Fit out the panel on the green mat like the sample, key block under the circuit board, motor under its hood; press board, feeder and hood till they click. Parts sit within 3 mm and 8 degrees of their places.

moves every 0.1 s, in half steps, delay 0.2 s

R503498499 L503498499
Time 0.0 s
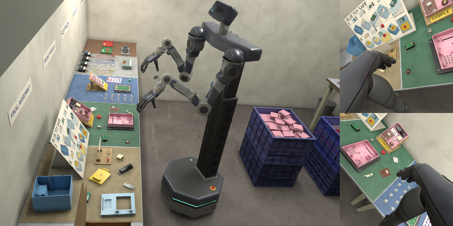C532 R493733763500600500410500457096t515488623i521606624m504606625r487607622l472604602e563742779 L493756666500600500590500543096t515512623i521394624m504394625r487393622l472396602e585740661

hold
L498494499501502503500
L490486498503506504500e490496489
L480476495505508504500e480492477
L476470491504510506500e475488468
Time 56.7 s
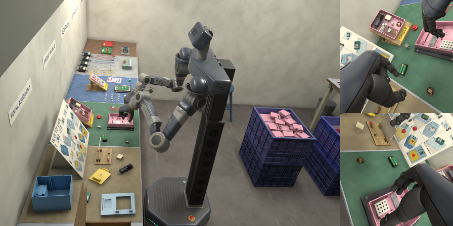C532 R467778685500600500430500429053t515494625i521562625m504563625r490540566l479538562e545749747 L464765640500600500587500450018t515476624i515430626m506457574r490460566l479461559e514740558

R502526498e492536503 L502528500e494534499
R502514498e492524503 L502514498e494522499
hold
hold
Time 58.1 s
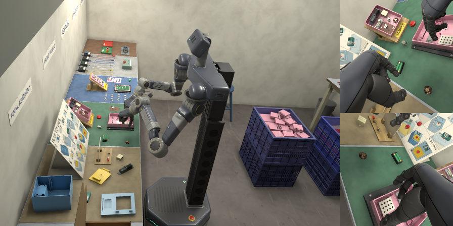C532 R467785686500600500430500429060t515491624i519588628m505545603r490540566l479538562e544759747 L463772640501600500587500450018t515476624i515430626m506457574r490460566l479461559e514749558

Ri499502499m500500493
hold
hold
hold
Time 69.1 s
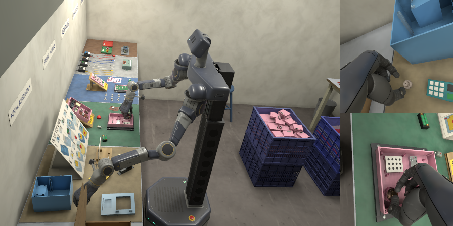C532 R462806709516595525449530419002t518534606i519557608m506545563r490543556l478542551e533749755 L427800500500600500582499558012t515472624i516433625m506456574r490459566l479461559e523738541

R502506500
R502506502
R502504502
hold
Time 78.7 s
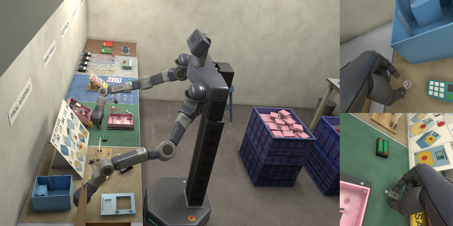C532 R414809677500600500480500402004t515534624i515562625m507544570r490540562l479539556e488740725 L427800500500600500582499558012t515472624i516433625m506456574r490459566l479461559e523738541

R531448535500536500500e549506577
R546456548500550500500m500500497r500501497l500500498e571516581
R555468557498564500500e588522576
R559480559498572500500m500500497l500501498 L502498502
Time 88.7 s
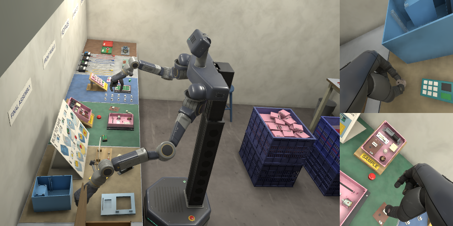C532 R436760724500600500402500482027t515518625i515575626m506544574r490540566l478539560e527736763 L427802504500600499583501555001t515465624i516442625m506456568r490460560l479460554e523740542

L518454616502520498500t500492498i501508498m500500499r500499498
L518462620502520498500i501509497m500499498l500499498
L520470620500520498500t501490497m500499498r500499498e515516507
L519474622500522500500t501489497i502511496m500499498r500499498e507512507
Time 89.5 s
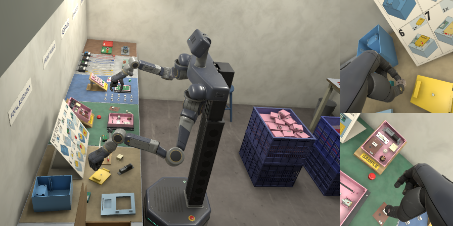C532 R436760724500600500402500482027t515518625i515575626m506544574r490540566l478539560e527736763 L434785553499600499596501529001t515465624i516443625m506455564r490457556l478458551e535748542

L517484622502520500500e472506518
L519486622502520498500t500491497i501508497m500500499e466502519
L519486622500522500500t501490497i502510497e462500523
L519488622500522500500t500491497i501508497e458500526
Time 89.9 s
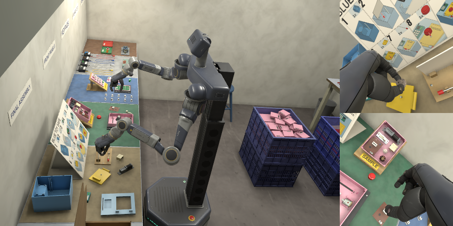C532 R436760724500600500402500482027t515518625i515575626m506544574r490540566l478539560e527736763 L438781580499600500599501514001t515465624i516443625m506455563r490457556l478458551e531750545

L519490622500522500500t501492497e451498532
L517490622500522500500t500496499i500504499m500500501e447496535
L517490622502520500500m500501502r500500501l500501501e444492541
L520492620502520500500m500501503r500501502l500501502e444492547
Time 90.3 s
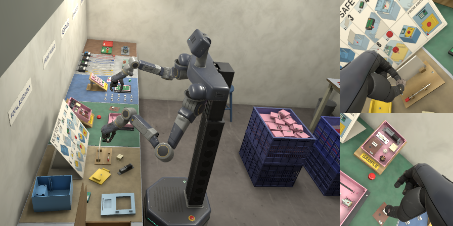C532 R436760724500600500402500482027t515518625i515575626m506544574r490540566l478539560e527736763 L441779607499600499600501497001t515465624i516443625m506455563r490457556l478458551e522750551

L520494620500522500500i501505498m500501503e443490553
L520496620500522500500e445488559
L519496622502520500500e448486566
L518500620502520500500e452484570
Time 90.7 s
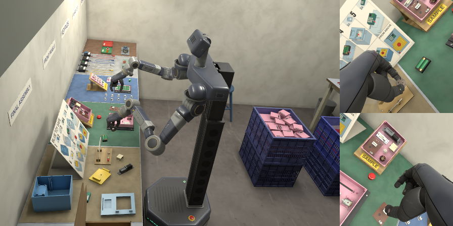C532 R436760724500600500402500482027t515518625i515575626m506544574r490540566l478539560e527736763 L445777634500600499598500481001t515465624i516442626m506456566r490458558l478459553e510748561

L520504620500522500500e457484575
L520508620500522500500t501494498i501506498r500500501e463484579
L520512620502520500500t501493498i501507498m500500499r500499500e469484582
L518516618502520500500t501492498i501508498m500499498r500499499l501500499e477484584
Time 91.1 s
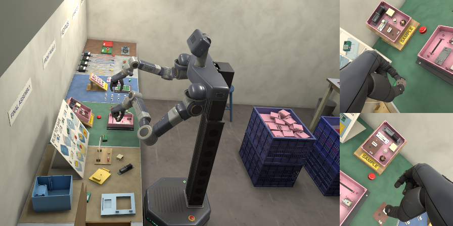C532 R436760724500600500402500482027t515518625i515575626m506544574r490540566l478539560e527736763 L449778662500600499594500465001t515465624i516442625m506456566r490458558l478459553e499745577

L518524616502522500500t500491497i501509497r500499498e484484587
L518538612502520502500t501490497i502510497m500499498l500499498e494488586
L517552604502518502500i502511496r499499498e503494585
L513564581502514502500
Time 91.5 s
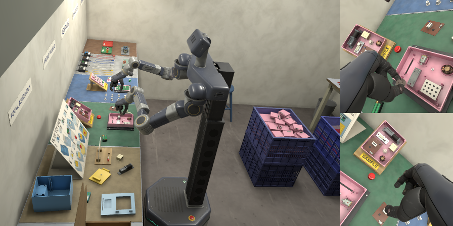C532 R436760724500600500402500482027t515518625i515575626m506544574r490540566l478539560e527736763 L453783688501600499587499451000t515464624i516443625m507455564r490458557l479459552e493741596

L507568555502510500500m500500499
L504558526502506500500
L501538506
L500520496t501491497i501508497
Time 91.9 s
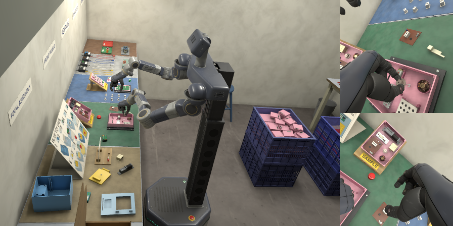C532 R436760724500600499402500482027t515518625i515575626m506544574r490540566l478539560e527736763 L455797705501600499582499443001t515464624i516443625m507455563r489457556l478458551e495741612

Lt500495498i500505498
Lt500496499i500504499m500501502r500501501l501501501
Lr500501502l501501502
Lm500501503
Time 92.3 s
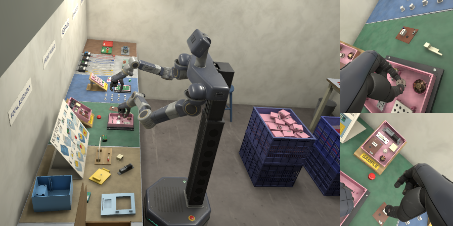C532 R436760724500600500402500482027t515518625i515575626m506544574r490540566l478539560e527736763 L455801705500600500582500443001t515465624i516442625m507455563r489457556l478458551e497742613

Lr500500502
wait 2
R502498496 L502498496
hold
R504498496
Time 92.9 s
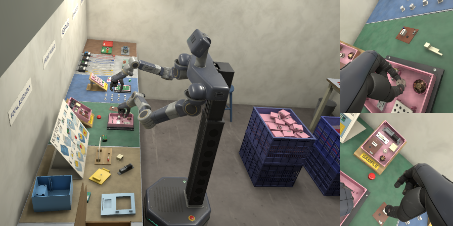C532 R436760724500600499402500482027t515518625i515575626m506544574r490540566l478539560e527736763 L455801705500600500582500443001t515465624i516442626m507456566r490458559l478459553e497742613

hold
hold
hold
L501500494
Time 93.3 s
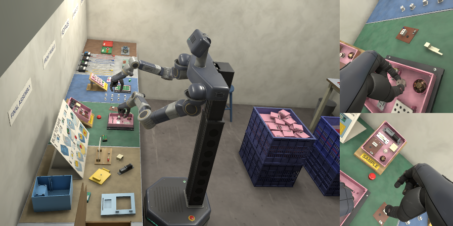C532 R437760724500600499402500482027t515518625i515575626m506544574r490540566l478539560e527736763 L455801705500600500582500443001t515465624i516442626m507456566r490458559l478459553e497743613

L499504494500500502500
L498508496
L500510498
L502512498
L502514498
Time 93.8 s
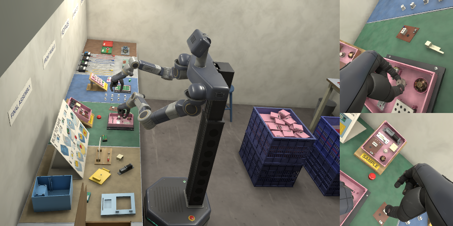C532 R436760724500600499402500482027t515518625i515575626m506544574r490540566l478539560e527736763 L454802704499600500582500443001t515465624i516442626m507456566r490458559l478459553e497743613

L502512498
L502508498
hold
Lt500495498i501505498m500500501l500500501
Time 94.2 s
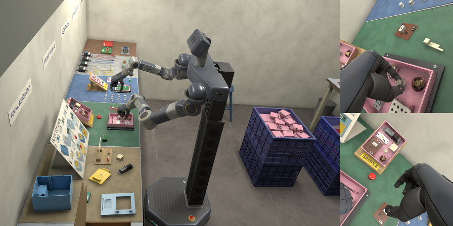C532 R437760724500600499402500482027t515518625i515575626m506544574r490540566l478539560e527736763 L454805704499600500582500443001t515465624i516442626m507456566r490458559l478459553e498744613

Lt500494498i501506498m499500500
Lt500493498i501507498m500500499r500500499l500500499
Lt500494498i501506498
Lt500498500i500502500m501500500l500500499
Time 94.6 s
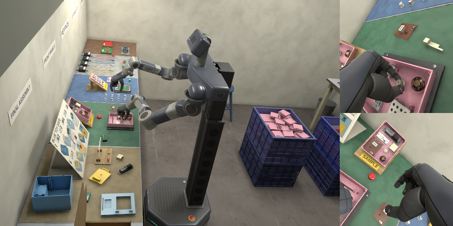C532 R437760724500600500402500482027t515518625i515575626m506544574r490540566l478539560e527736763 L454805704499600500582501443001t515465624i516443625m506456567r490458559l478459554e498744613

Lt500501500i500499500m500500501r500500501l500500501
Lt501502500i500497500r500500501
Lt501504500i500496500
Lt500504500i499495500
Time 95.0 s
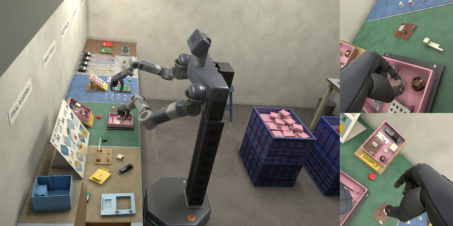C532 R437760724500600499402500482027t515518625i515575626m506544574r490540566l478539560e527736763 L454805704499600500582501443002t515466624i516442626m507456566r490458558l478459553e498744613

Lt500506500i499494500m500501503r500501503l500500502
L502498498t499503500m500501505r500502503
Lm500500505r500502504l501502503
Lm500500504r500501503l501502503
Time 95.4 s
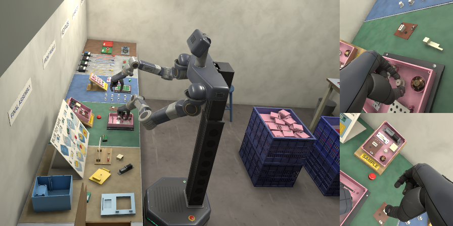C532 R436760724500600499402500482027t515518625i515575626m506544574r490540566l478539560e527736763 L454806704499600500582500443009t515470624i515437625m507456567r490458560l478459554e498744613

Ll501501503
Lm500500502r500500502
Lr500500502l501500502
hold
L503494494
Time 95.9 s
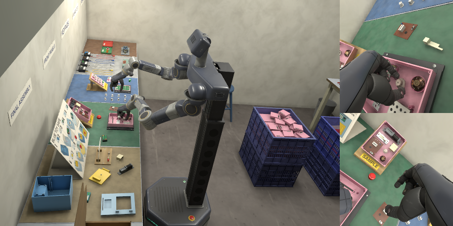C532 R436760724500600499402500482027t515518625i515575626m506544574r490540566l478539560e527736763 L454806704499600500582500443011t515472624i515434625m507457574r490460565l479461559e498744613

R502496498 L502478480
L502460458502504500500e486496453
L498452426500508500500
R503500488502502500500 L499454396500512500500
R510506455502506500500 L500460382500512498500e510514384
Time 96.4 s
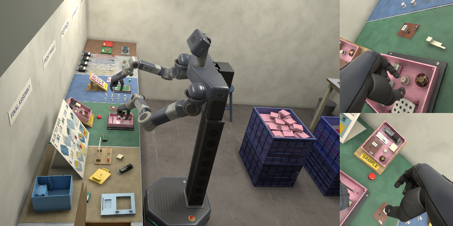C532 R436760724500600499402500482027t515518625i515575626m506544574r490540566l478539560e527736763 L454801700499600500581501442011t515472624i515434625m507457574r490460566l479461560e497744608

R519510417500512500500 L501464376500514498500e518506387
R523514396500516500500 L499466373498514500500e528502390
R524516386500516500500 L499470373498514500500e535500395
R524518382500516500500 L501474374498514498500e541496399
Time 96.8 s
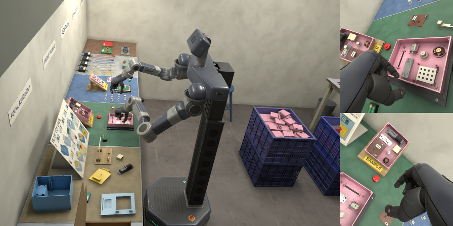C532 R438761715500600500401500486027t515518625i515575626m506544574r490540566l478539560e524737761 L453792676499600501576501435011t515472624i515434625m507457574r490460566l479461560e499746583

R525518380500518500500 L499474373500514498500e546490406
R525520378500518500500 L499474373500514498500e552484412
R527522376500518500500 L499476373498514500500e553480420
R527522378500518500500 L499478373498514500500e554480428
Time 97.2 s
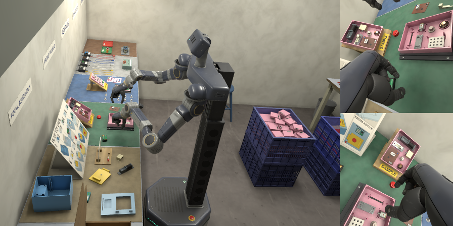C532 R443766689500600500400500499027t515518625i515575626m506544574r490540566l478539560e510741752 L453786649499600501569501427011t515472624i515434625m507457574r490460566l479461560e508746561

R527524380500518500500 L499478373500514498500e556480437
R527526380500516500500 L499478373500514498500e553480446
R525526380500516500500 L499478373498514500500e548480456
R525528380498518500500 L497480375498514500500e541480463
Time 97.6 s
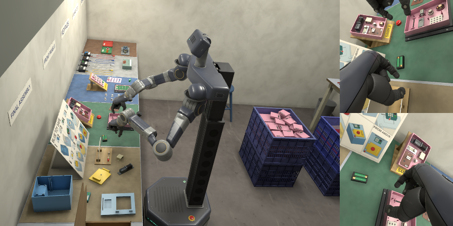C532 R448771662500600501401500513027t515518625i515575626m506544574r490540566l478539560e494744731 L453781621499600500561501421011t515472624i515434625m507457574r490460566l479461560e521742544

R527532380498516500500 L499480377500514500500e535480471
R526536384500516500500 L499480379500514500500e526480476
R526538386500516502500 L498482385498514500500e516478481
R526546388498516502500 L499484392498512500500e507476485
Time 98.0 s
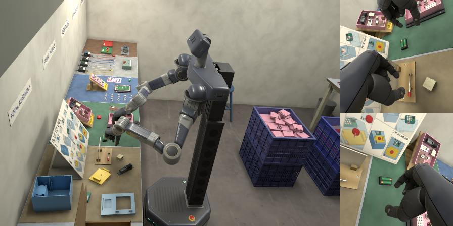C532 R453778636500600501403500526027t515518625i515575626m506544574r490540566l478539560e486744705 L452777593499600500552501415011t515472624i515434625m507457574r490460566l479461560e532738536

R525554394498514500500 L500484404498512500500e501476486
R520558413498512500500 L501490444
R516558435498508500500 L501496484
R509548465498504500500
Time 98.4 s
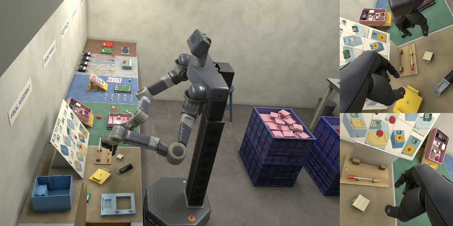C532 R458788611500600501407500538027t515518625i515575626m506544574r490540566l478539560e488742679 L452773569499600500544501410011t515472624i515434625m507457574r490460566l479461560e535733532

R505532488
R502514500
hold
R502498500500500502500
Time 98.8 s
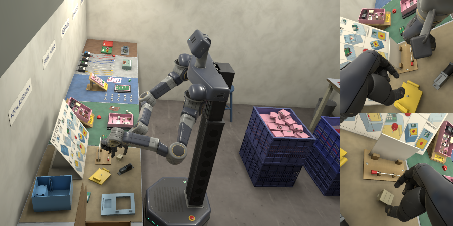C532 R460798601500600501409500542027t515518625i515575626m506544574r490540566l478539560e494743668 L451773566499600500543500410011t515472624i515434625m507457574r490460566l479461560e535733532

hold
R502498502500500500500
hold
hold
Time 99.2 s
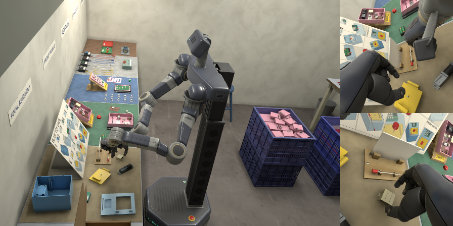C532 R460799601500600500409499542027t515518625i515575626m506544574r490540566l478539560e494743668 L451773566499600500543500410011t515472624i515434625m507457574r490460566l479461560e535733532

R500498504 L502498504
R499498506 L501498506
hold
hold
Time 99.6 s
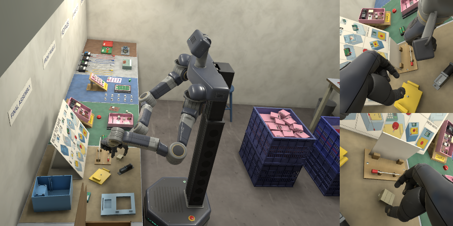C532 R460799602500600500409500542027t515518625i515575626m506544574r490540566l478539560e494743668 L451773566499600500543500410011t515472624i515434625m507457574r490460566l479461560e535733532

hold
R502498502500480500500
R502496502500458500500e482504541
R502496504500440500500
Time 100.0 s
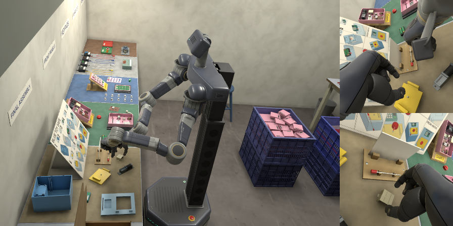C532 R460799602500600500409500542027t515518625i515575626m506544574r490540566l478539560e494743668 L451773567499600500543500410011t515472624i515434625m507457574r490460566l479461560e535733532

R502494504500430500500
R502494502498426500500e479506574
R502494502498424500500
R502496502500424500500
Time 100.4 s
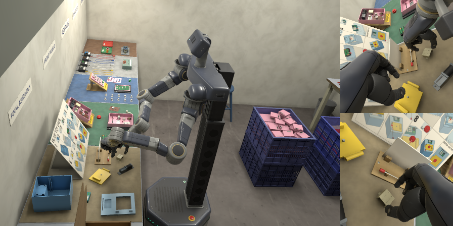C532 R460798602500600501400500501027t515518625i515575626m506544574r490540566l478539560e490745681 L451773567499600500543500410011t515472624i515434625m507457574r490460566l479461560e535733532

R502496502500424500500e483486561
R500498504500424500500 L502498502
R500498504500426500500
R500500502498438500500
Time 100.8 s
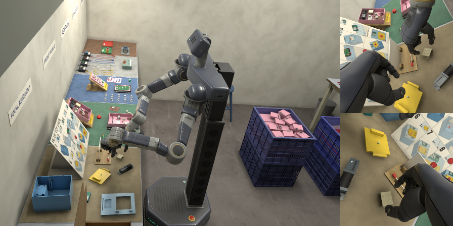C532 R460798602500600501416500446027t515518625i515575626m506544574r490540566l478539560e486744695 L451773567499600500543500410011t515472624i515434625m507457574r490460566l479461560e535733532

R500502502498450500500e484474517
R500504502500466500500
R500504504500482500500
R502504502
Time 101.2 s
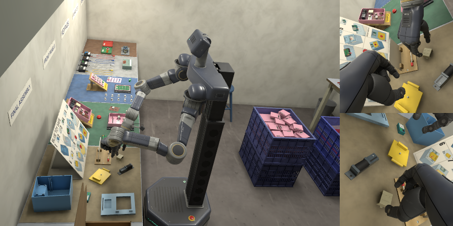C532 R460798602500600500450500413027t515518625i515575626m506544574r490540566l478539560e483739703 L451773567499600500543500410011t515472624i515434625m507457574r490460566l479461560e535733532

hold
hold
hold
hold
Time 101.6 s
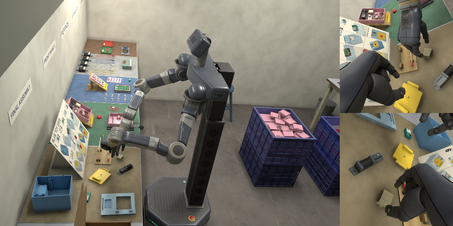C532 R459799602500600500457500410027t515518625i515575626m506544574r490540566l478539560e482738703 L451773567499600500543500410011t515472624i515434625m507457574r490460566l479461560e535733532

hold
R504500502
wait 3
R502512502
R502526502
R502532502
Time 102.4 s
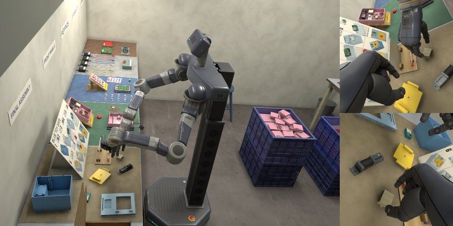C532 R460799602500600500457500410027t515518625i515575626m506544574r490540566l478539560e482738703 L451773567499600500543500410011t515472624i515434625m507457574r490460566l479461560e535733532

R500530502
R502522502
R502514502
hold
